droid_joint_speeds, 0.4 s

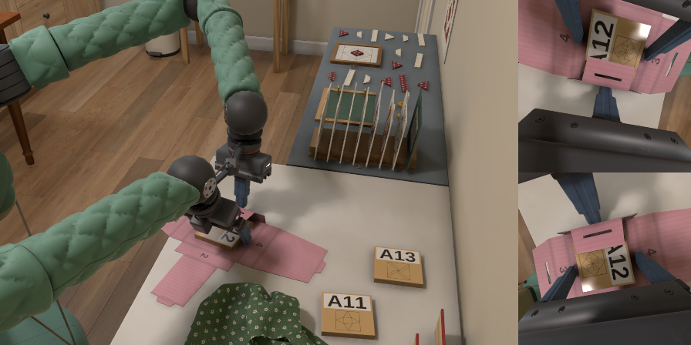R joints 100 24 -101 106 -82 55 -4, 709 140 16, 5 44 -90, 99 -10 0, 107. L joints 109 51 -110 112 104 -75 -39, 718 222 33, -2 -12 -99, -99 11 0, 0. Torso joints 460. Camera 1096 -619 765, -30 76 -58, 93 37 0

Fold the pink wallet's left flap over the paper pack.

[0.00, 0.00, 0.00, 0.00, 0.00, 0.00, 0.00, 0.03, -0.01, 0.01, 0.01, 0.01, 0.00, 0.01, 0.00, 1.00, 0.000]
